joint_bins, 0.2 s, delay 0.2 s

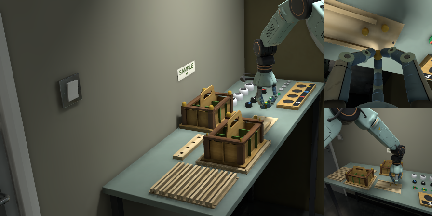R joints 44 39 88 8 48 62, 390 -387 79, 0 0 -100, -35 -94 0, 12, tips 0 -14 146, 12 7 146, -12 7 146. Torso joints 272. Base. Camera 14 1422 772, 40 -85 -35, -91 -40 -8

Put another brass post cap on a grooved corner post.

115 110 150 126 122 131 1 128 128 128 128 128 128 128 128 128 128 128 128 128
